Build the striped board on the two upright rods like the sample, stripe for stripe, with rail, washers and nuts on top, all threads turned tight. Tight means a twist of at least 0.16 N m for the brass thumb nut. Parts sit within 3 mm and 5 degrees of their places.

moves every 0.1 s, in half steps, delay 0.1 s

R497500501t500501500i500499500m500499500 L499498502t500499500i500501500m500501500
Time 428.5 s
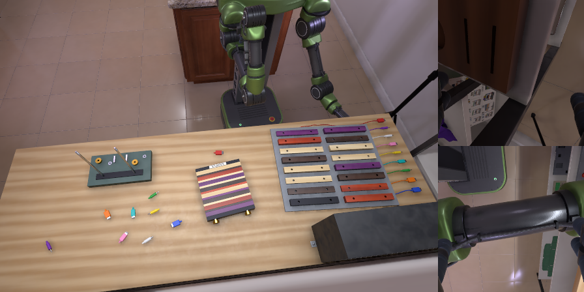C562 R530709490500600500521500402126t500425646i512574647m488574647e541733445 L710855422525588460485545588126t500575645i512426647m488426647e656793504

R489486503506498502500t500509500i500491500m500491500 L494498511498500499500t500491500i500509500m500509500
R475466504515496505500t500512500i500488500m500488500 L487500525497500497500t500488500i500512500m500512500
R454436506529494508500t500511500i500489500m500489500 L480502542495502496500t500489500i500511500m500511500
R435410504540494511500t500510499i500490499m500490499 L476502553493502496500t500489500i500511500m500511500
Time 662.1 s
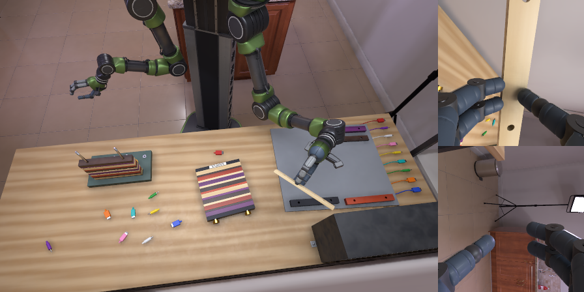C562 R320743451411526464476403490034t500474646i512525646m488525646e441739500 L562693318444534425469407482014t500516644i512485645m488485644e552731423

L346450431475496511500
L343452433477492511500
L340456436480488510500
L339460440482484511500
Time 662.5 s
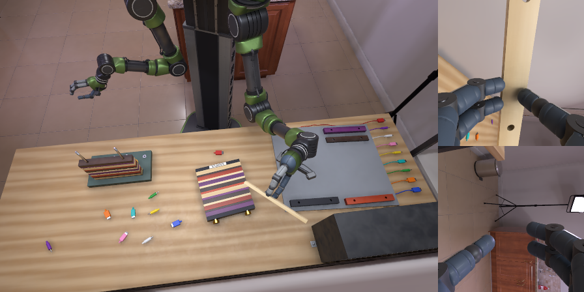C562 R320743451411526464476403490034t500474646i512525646m488525646e441739500 L536684305443518420475403496014t500516644i512485645m488485644e542732420

L335464445486478510500
L332466452488474511500
L328470459492472510500
L325472469497468509500
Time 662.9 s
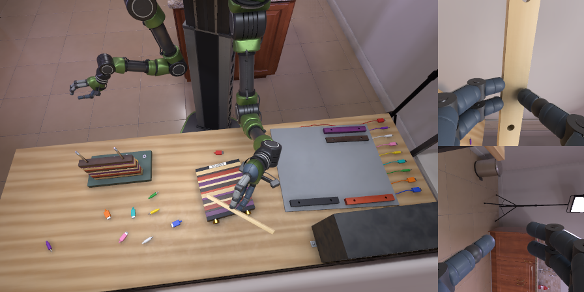C562 R320743451411526464476403490034t500474646i512525646m488525646e441739500 L508677294452507413481402502014t500516644i512485645m488485644e530732417

L323478481501462509500
L320484497507458511500
L322490514515456511500
L329502533523454512500
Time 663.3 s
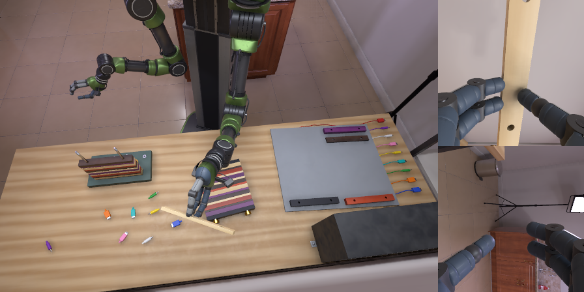C562 R320743451411526464476403490034t500474646i512525646m488525646e441739500 L474673289474506404488401498014t500516644i512485645m488485644e510730415

L335514552534454511500m500518493
L342528569545456511500
L349538585553462511500
L358548596562468510500
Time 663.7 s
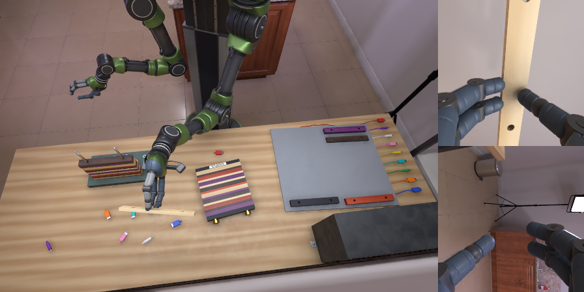C562 R320743451411526464476403490034t500474646i512525646m488525646e441739500 L449676295496521402496402479014t500516644i512485645m488485644e494725414

L368550605566474510500
L376550612571482509500
L384544619575488508500
L389538625577494509500
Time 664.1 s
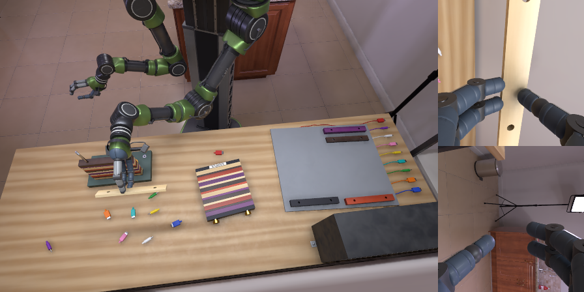C562 R320743451411526464476403490034t500474646i512525646m488525646e441739500 L425685312509555417508417445014t500516644i512485645m488485644e474715415

L392528626580498508500
L397516626578502507500
L409504615570506506500
L427498594552506507500
